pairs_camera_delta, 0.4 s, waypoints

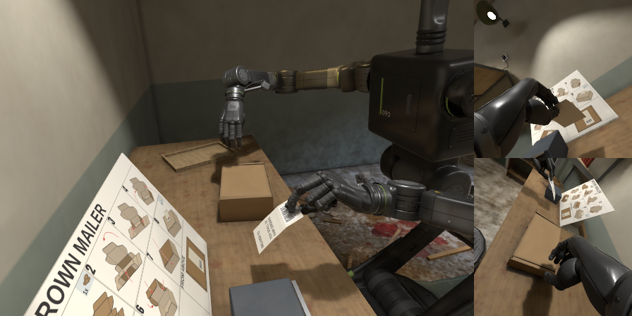R 5 -50 969, 6 92 38, -16 39 -91, 26, tips 15 26 124, 21 68 125, 4 67 125, -13 68 122, -27 70 109. L 113 99 579, -85 52 11, 52 77 38, 0, tips 15 -41 124, 23 -52 125, 6 -53 124, -10 -43 56, -22 -42 50. Base. Camera 1277, -6 -92 -39

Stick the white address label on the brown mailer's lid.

R: position x=+0 y=+0 z=+0 rotation rx=-0.1 ry=+0.2 rz=+0.2 thumb thumb_x=+0 thumb_y=+1 thumb_z=+0 index index_x=+0 index_y=-1 index_z=+0 middle middle_x=+0 middle_y=+0 middle_z=+0 ring ring_x=+0 ring_y=+0 ring_z=+0 little little_x=+0 little_y=+0 little_z=+0 | L: position x=-18 y=-37 z=+92 rotation rx=-0.2 ry=-2.2 rz=-1.2 thumb thumb_x=+1 thumb_y=-9 thumb_z=-3 index index_x=-1 index_y=+6 index_z=-2 middle middle_x=+0 middle_y=+3 middle_z=-2 ring ring_x=+0 ring_y=+0 ring_z=+0 little little_x=+0 little_y=+0 little_z=+0
